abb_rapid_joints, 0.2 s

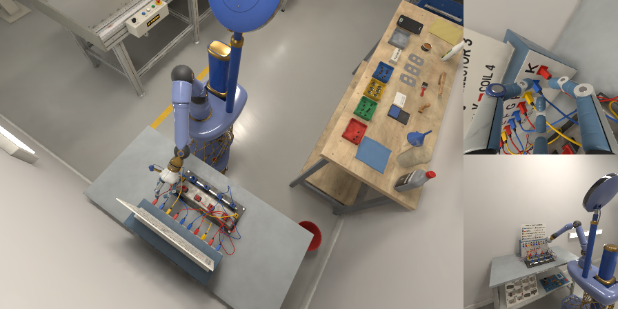R joints -15 20 14 113 85 -26 110, 625 184 234, 80 -2 -60, -60 1 -80, 32, tips 0 -22 146, 20 12 146, -22 13 147. Torso joints 558. Base. Camera 665 532 1315, -35 -15 -92, -54 84 7
MoveAbsJ [-14.9,19.6,14.5,112.7,85.4,-26.4,109.8], vmax, fine, tool0;
g_MoveTo 31.8;
Set_thumb [0.0,-22.5,146.3];
Set_index [20.2,11.5,146.2];
Set_middle [-22.3,13.2,147.0];
Set_torso [558.4];
Set_base [0.0,0.0,0.0];

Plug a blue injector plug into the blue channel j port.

MoveAbsJ [-11.1,13.0,13.1,117.8,87.1,-21.7,106.2], vmax, fine, tool0;
g_MoveTo 30.5;
Set_thumb [0.0,-22.6,146.7];
Set_index [20.3,11.7,146.2];
Set_middle [-20.0,12.1,146.8];
